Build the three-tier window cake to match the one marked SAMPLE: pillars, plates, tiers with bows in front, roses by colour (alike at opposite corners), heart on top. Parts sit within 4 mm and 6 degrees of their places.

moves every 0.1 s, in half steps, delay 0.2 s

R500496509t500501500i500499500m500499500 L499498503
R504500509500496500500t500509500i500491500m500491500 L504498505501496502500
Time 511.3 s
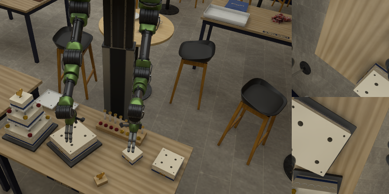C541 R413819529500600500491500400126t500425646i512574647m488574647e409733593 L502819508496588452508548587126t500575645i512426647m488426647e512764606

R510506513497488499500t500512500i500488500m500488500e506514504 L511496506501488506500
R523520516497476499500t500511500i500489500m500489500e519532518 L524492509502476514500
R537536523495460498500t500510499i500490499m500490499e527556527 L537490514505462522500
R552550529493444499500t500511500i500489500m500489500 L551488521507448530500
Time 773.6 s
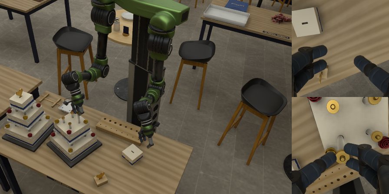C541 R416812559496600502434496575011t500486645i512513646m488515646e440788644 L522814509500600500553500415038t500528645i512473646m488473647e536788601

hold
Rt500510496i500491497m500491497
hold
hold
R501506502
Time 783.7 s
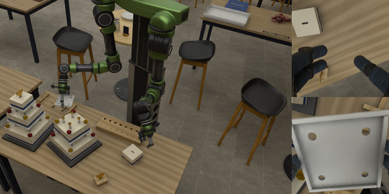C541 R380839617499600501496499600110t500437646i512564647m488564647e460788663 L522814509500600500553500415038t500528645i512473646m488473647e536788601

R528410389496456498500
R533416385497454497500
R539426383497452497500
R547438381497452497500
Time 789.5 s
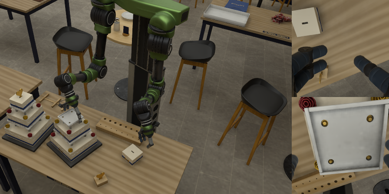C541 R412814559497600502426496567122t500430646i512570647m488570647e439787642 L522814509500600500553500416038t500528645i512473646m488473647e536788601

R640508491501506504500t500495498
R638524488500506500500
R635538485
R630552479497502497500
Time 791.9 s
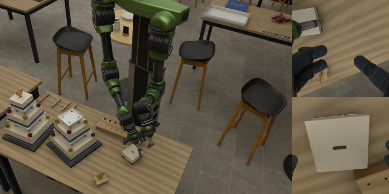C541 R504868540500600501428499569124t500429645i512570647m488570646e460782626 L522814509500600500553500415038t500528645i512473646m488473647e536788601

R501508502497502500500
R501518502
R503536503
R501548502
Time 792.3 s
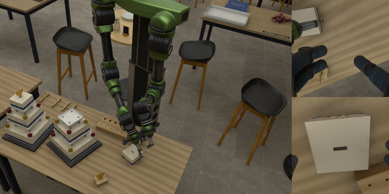C541 R504870539500600500428500569124t500429645i512570647m488570646e460782626 L522815509500600500553500415038t500528645i512473646m488473647e536788601

R500554503498500501500
R500550503
R500542503
R500530503
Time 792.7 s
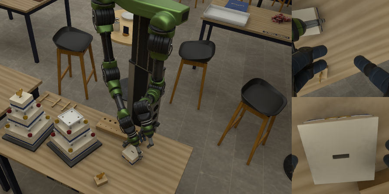C541 R504877539500600500428500570124t500429645i512570647m488570646e462780622 L522815509500600500553500416038t500528645i512473646m488473647e536788601

R500518503
hold
hold
hold
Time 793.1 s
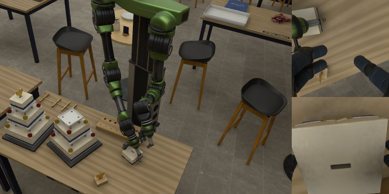C541 R504882539500600500428500570124t500429645i512570647m488570646e463779619 L522814509500600500553500415038t500528645i512473646m488473647e536788601

hold
Rt500505500i500495500m500495500
hold
Rt500505500i500495500m500495500
Rt500505500i500495500m500495500
Rt500505500i500495500m500495500
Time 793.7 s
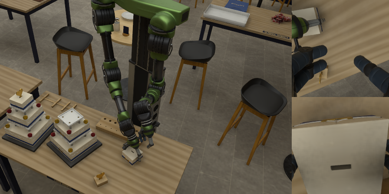C541 R504882539500600500428500570114t500434646i512565647m488565647e463779619 L522814509500600500553500415038t500528645i512473646m488473647e536788601

Rt500505500i500495500m500495500
Rt500505500i500495500m500495500
Rt500505500i500495500m500495500
Rt500505500i500495500m500495500
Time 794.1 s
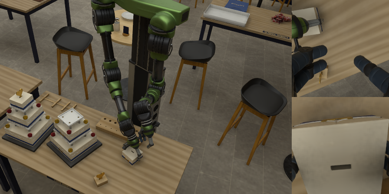C541 R504882539500600500428500570101t500440646i512559647m488559647e463779619 L522814509500600500553500415038t500528645i512473646m488473647e536788601

Rt500500499i500495500m500499500
Rt500504501i500497501m500497501
Rt500511501i500493501m500492501
Rt500518501i500489501m500487501
Ri500487501m500486501
R500492503t500517501i500485501m500485501
R500480503
R495462504
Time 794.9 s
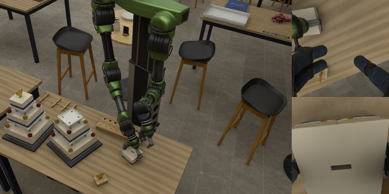C541 R504882539500600500428500570095t500445645i512556647m488557647e463779619 L522814509500600500553500416038t500528645i512473646m488473647e536788601

R487442503
R471420506
R453400505500498500500
R432386509
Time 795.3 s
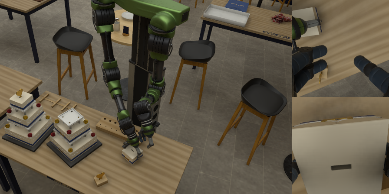C541 R503876540500600499428500570095t500445645i512556647m488556647e460782625 L522815509500600500553500415038t500528645i512473646m488473647e536788601

R419380512
R409380512500498500500
R405380513
R401382514
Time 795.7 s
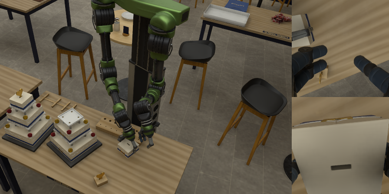C541 R493859541500600499428501569095t500444646i512556647m488556647e454786635 L522814509500600500553500415038t500528645i512473646m488473647e536788601

R398386514501496502500
R393388515
R393390515501496502500
R390394518
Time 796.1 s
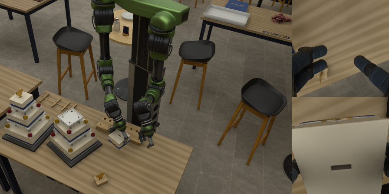C541 R478840542500600499427501568095t500445646i512556647m488556647e449787640 L522814509500600500553500415038t500528645i512473646m488473647e536788601

R389396516
R386398519501498502500
R383402518
R378408522501498502500
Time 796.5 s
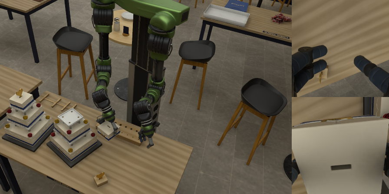C541 R461824545500600499426501567095t500445646i512556647m488556647e447788641 L522814509500600500553500415038t500528645i512473646m488473647e536788601

R373416524501498502500
R368430531
R363444535501498502500
R358462539
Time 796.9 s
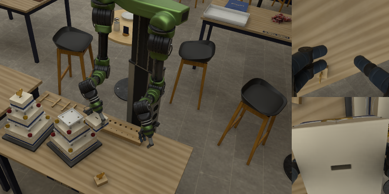C541 R441810548500600499425500566095t500445646i512556647m488556647e443787639 L522814509500600500553500415038t500528645i512473646m488473647e536788601

R357478543
R362494543500500500500
R374504542500502500500
R401512534
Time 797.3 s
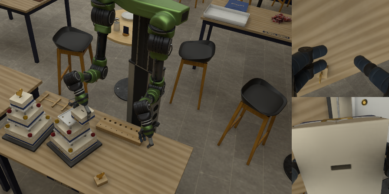C541 R419804554500600499425500566095t500445646i512556647m488556647e437786637 L522814509500600500553500415038t500528645i512473646m488473647e536788601

R437520524
R467522514
hold
R497506503500500500500
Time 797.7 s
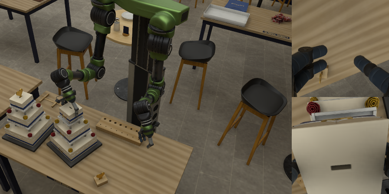C541 R404807559500600499425501567095t500445646i512556647m488556647e434786638 L521814509500600500553500415038t500528645i512473646m488473647e536788601

hold
hold
hold
R503500503501500502500
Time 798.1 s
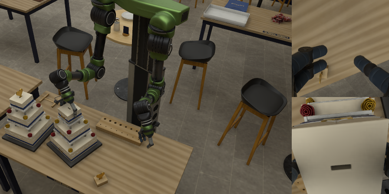C541 R403808559500600499425501566095t500445646i512556647m488556647e434786638 L522814509500600500553500415038t500528645i512473646m488473647e536788601

R503504503501500504500
R503506503
R503508503
R503510503
R503512503
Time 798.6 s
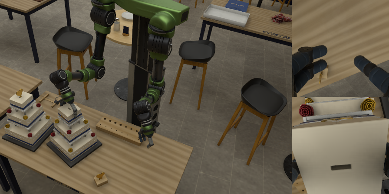C541 R403809559499600500425499566095t500445646i512556647m488556647e434786638 L522814509500600500553500415038t500528645i512473646m488473647e536788601

R501512502
R501512502
hold
hold
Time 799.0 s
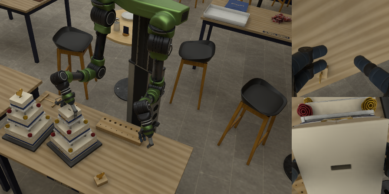C541 R404811559498600500425499566095t500445646i512556647m488556647e435786639 L522814509500600500553500415038t500528645i512473646m488473647e536788601

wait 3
R500500503t500509501i500493501m500492501
Rt500501500i500500501m500500501
Rt500498500i500501500m500502500
Rt500497500i500502500m500502500
Rt500496500i500503500m500503500
